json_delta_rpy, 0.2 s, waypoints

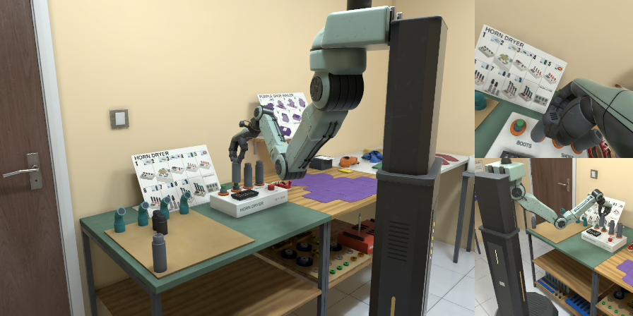R 670 -400 234, 12 15 -98, 89 -45 4, 25, tips 19 34 148, 31 78 149, 8 79 150, -13 52 67. Base. Camera -232 968 584, 54 -82 -21, -84 -55 -2

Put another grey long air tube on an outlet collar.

{"arm": {"position": {"x": 6.7, "y": -6.7, "z": -2.5}, "rotation": {"roll": -1.4, "pitch": -0.3, "yaw": 0.0}, "grip": 0.09, "thumb": {"thumb_x": 2.2, "thumb_y": 18.8, "thumb_z": -5.3}, "index": {"index_x": -1.6, "index_y": -9.1, "index_z": -2.8}, "middle": {"middle_x": -0.3, "middle_y": -12.7, "middle_z": -5.7}, "ring": {"ring_x": 0.0, "ring_y": 0.1, "ring_z": 0.0}}}
